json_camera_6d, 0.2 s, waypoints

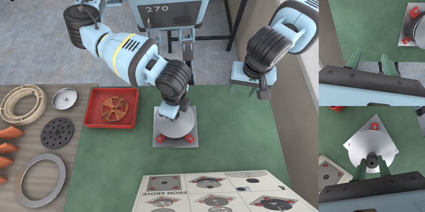R 51 26 660, 8 45 89, 44 -82 37, 31. L 267 -43 633, 7 45 89, -97 -18 17, 54. Base. Camera 1569, -8 -45 -89
{"right": {"position": [0.051, 0.026, 0.660], "rotation": [-0.894, -0.364, 0.263, 0.442, -0.818, 0.369], "gripper": 0.031}, "left": {"position": [0.267, -0.043, 0.633], "rotation": [-0.238, 0.874, -0.423, -0.968, -0.180, 0.172], "gripper": 0.054}, "base": [0.000, 0.000, 0.000]}

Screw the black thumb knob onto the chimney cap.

{"right": {"position": [0.052, 0.028, 0.660], "rotation": [-0.209, -0.867, 0.452, 0.974, -0.224, 0.021], "gripper": 0.000}, "left": {"position": [0.267, -0.043, 0.632], "rotation": [-0.226, 0.877, -0.424, -0.971, -0.169, 0.169], "gripper": 0.054}, "base": [0.000, 0.000, 0.000]}
